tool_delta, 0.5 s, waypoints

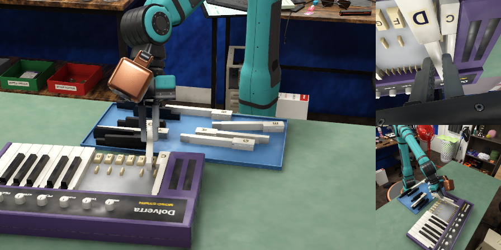R -82 561 973, 2 86 -50, 100 -1 3, 12. Camera 660, 0 48 88, 100 1 0

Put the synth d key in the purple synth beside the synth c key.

R470491536510499515488
